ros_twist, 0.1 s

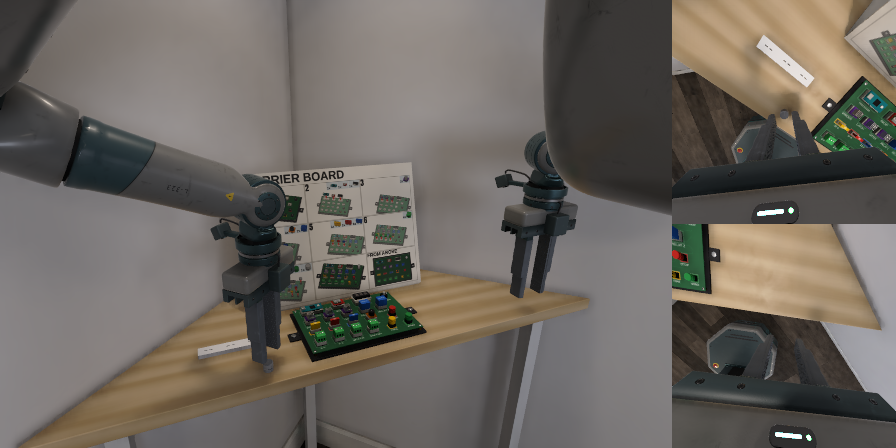R 443 -284 97, 0 0 -100, 1 -100 0, 40. L 510 212 46, 0 0 -100, 71 -70 0, 30. Base. Camera -30 287 449, 89 -33 -32, -35 -94 0

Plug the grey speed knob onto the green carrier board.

right_twist: {linear: {x: 0.000, y: 0.000, z: 0.000}, angular: {x: 0.00, y: 0.00, z: 0.00}}
right_gripper: {position: 0.040}
left_twist: {linear: {x: -0.006, y: -0.006, z: -0.071}, angular: {x: 0.00, y: 0.00, z: 0.00}}
left_gripper: {position: 0.030}
cmd_vel: {linear: {x: 0.000, y: 0.000}, angular: {z: 0.00}}
